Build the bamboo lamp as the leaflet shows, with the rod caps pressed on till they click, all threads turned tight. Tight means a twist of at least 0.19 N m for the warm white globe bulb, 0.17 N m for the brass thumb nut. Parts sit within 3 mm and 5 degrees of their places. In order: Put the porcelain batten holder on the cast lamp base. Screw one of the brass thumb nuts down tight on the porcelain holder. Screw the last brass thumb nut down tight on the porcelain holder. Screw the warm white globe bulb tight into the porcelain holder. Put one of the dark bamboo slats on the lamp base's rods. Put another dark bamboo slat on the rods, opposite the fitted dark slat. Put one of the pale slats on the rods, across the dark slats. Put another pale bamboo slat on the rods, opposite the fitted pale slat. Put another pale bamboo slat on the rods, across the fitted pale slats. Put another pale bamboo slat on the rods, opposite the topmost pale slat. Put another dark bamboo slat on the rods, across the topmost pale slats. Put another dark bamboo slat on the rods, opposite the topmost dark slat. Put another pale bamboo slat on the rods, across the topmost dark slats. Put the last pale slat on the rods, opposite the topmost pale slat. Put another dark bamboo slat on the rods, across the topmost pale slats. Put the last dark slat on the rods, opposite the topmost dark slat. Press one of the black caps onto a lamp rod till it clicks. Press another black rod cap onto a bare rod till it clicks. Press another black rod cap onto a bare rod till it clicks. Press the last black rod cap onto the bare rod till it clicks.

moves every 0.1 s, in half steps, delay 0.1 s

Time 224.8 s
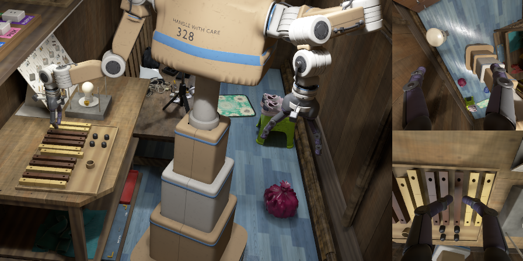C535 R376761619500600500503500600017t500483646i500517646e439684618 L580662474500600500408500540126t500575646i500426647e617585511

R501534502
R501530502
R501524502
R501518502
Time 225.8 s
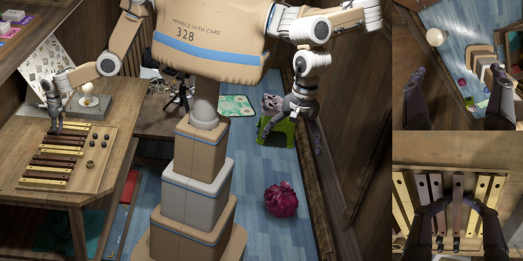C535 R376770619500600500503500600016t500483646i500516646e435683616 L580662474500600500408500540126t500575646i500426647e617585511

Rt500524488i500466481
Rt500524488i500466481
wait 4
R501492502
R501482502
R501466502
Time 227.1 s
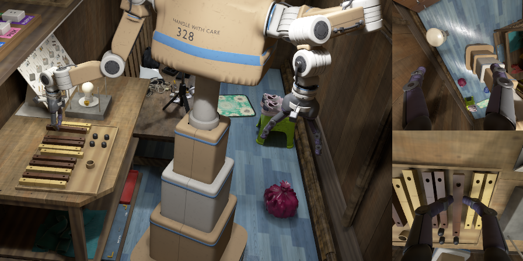C535 R376763619500600500503500600013t500485645i500515646e439684617 L580662474500600500408500540126t500575646i500426647e617585511

hold
hold
hold
R506486515500488500500
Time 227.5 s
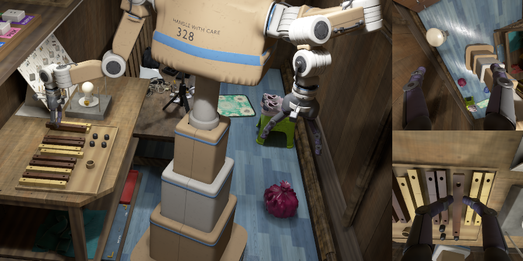C535 R376760619500600500503500600013t500485645i500515646e439684618 L580662474500600500408500540126t500575646i500426647e617585511

R509474530500474500500
R515460548500456500500
R518448563500444497500
R519440572500436497500
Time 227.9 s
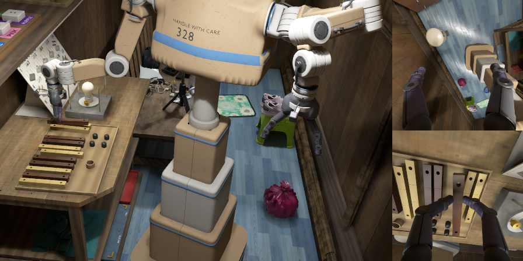C535 R377755624500600500485500599013t500485645i500515646e442686623 L580662474500600500408500540126t500575646i500426647e617585511

R520436577500432497500
R523436577500430497500
R523436577500430497500
R521438578500430497500
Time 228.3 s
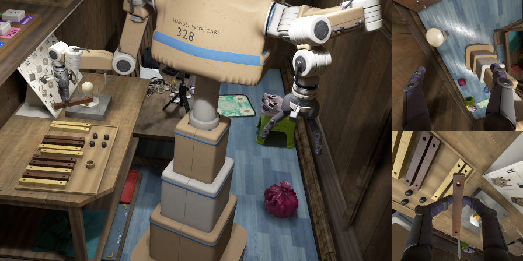C535 R381743639501600501441500581013t500485645i500515646e448688633 L580662474500600500408500540126t500575646i500426647e617585511

R518446578500432497500
R513456581502430499500
R508468580502436499500
R503480569502448499500
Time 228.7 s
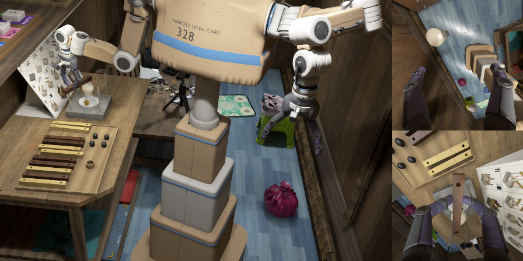C535 R385732656500600502409500542013t500485645i500515646e448687637 L580662474500600500408500540126t500575646i500426647e617585511

R500488556502458499500
R499492537502470499500
R500494524502480499500
R499496516502490499500
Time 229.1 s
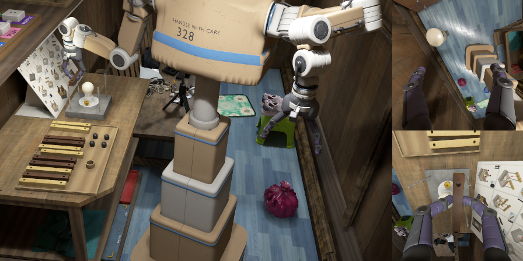C535 R385729667500600502401500511013t500485645i500515646e445686640 L580662474500600500408500540126t500575646i500426647e617585511

R501498512500494500500
hold
hold
hold
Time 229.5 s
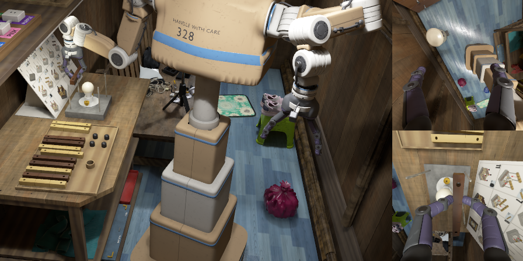C535 R385729670500600503400500505013t500485645i500515646e444686640 L580662474500600500408500540126t500575646i500426647e617585511

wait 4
R491498501
R472498502
R465502503
R472508502
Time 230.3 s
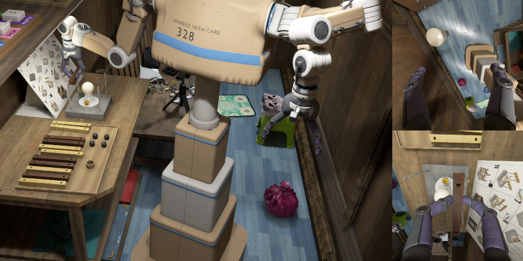C535 R383729670501600503400500505013t500485645i500515646e442685641 L580662474500600500408500540126t500575646i500426647e617585511

R485514503501500502500
R497518502
R501514502
hold
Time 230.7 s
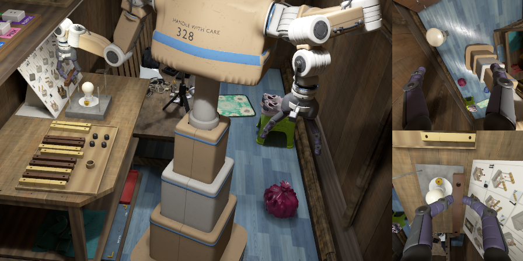C535 R378732670501600503400500505013t500485645i500515646e440684642 L580662474500600500408500540126t500575646i500426647e617585511

hold
hold
R501506502
R501524502
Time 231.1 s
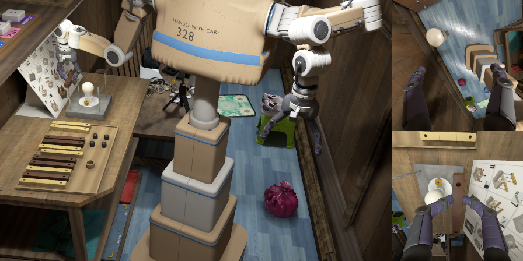C535 R378733670500600503400500505013t500485645i500515646e440684641 L580662474500600500408500540126t500575646i500426647e617585511

R501546502
R502564503
R502578503
R503584500
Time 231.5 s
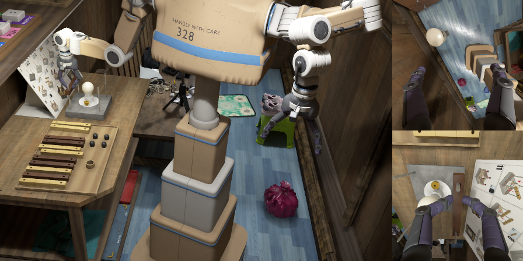C535 R378745670501600503400500505013t500485645i500515646e440684641 L580662474500600500408500540126t500575646i500426647e617585511

R503576500500500500500
R501562502
R500546503
R501528502
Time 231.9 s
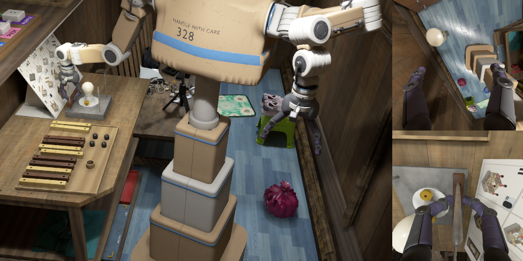C535 R378760670501600503400501505013t500485645i500515646e438683642 L580662474500600500408500540126t500575646i500426647e617585511

R501516502t500512495i500481492
R503506500500500500500t500501500i500499500
Rt500498500i500502500
Rt500498500i500503500
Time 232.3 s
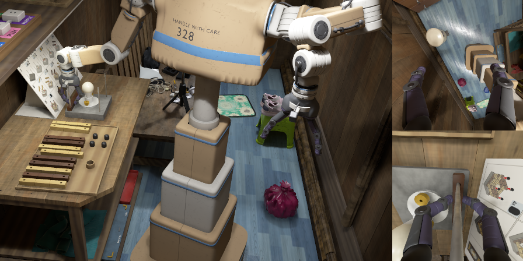C535 R378764670501600503400501505016t500483646i500516646e436683642 L580662474500600500408500540126t500575646i500426647e617585511

hold
hold
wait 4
R501476502
R502450499500498500500
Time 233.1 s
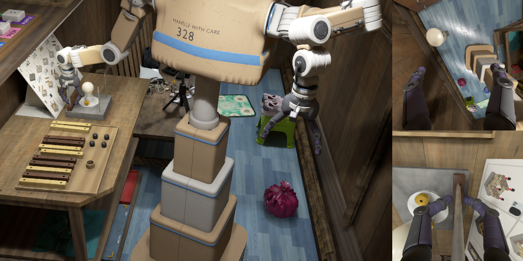C535 R379764670501600503400501505020t500482646i500518646e436683642 L580662474500600500408500540126t500575646i500426647e617585511

R507428495500490500500t500503499i500495499
R514416492500482500500t500499500i500501500
R532408500500470500500t500503499i500495499
R549412507499460498500t500499501i500501501
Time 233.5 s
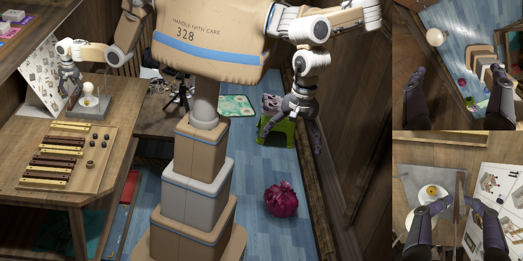C535 R380750669501600503400501499017t500483645i500517646e441685640 L580662474500600500408500540126t500575646i500426647e617585511

R553436499499454498500t500499501
R547466479499454498500
R533496450499448498500
R522518423498442497500
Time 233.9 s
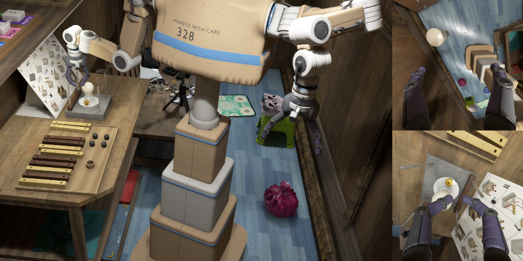C535 R389737667499600503405500468018t500482646i500517646e449688636 L580662474500600500408500540126t500575646i500426647e617585511

R512534403498438497500
R508542394497436500500
R506546391497434500500
R503548390497434500500
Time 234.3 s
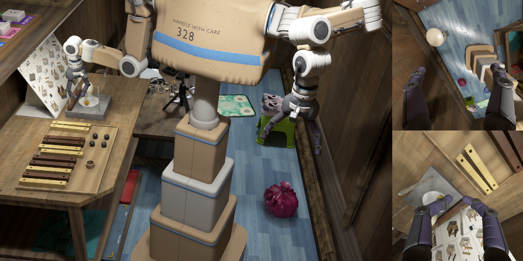C535 R392744648500600502428501430019t500482646i500517647e457689629 L580662474500600500408500540126t500575646i500426647e617585511

R503548390497434500500
R504548394497436500500
R505542406497444500500
R503532424497456500500
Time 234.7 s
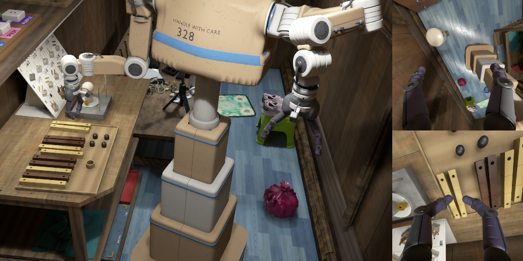C535 R393754624500600502469502405019t500482646i500517647e459689629 L580662474500600500408500540126t500575646i500426647e617585511

R500522448497468500500
R501514470497480500500
R500508483497488500500
R500502490497494500500
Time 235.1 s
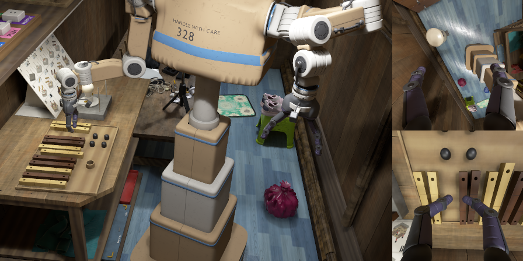C535 R394760611500600501495501400019t500482646i500517647e456689630 L580662474500600500408500540126t500575646i500426647e617585511

hold
hold
hold
hold
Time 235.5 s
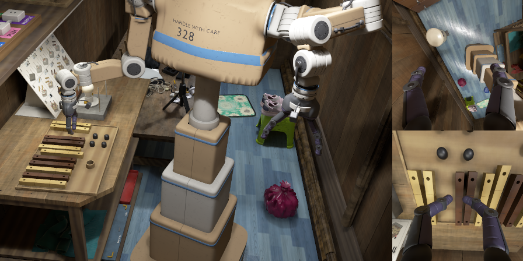C535 R394761610500600500496500400019t500482646i500517647e456689629 L580662474500600500408500540126t500575646i500426647e617585511

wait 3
R500516500500498500500
R500534500501496502500
R500536503501496502500
R501530504498498501500
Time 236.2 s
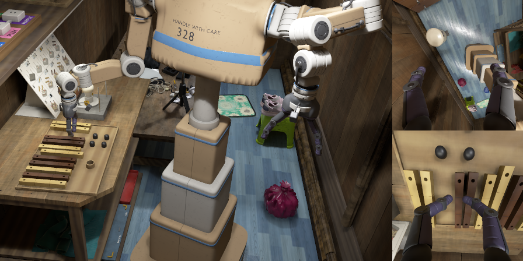C535 R394764610500600501498501400019t500482646i500517647e455689631 L580662474500600500408500540126t500575646i500426647e617585511

R500522507
R501516512
R502514513i500501501
R501512512502500499500
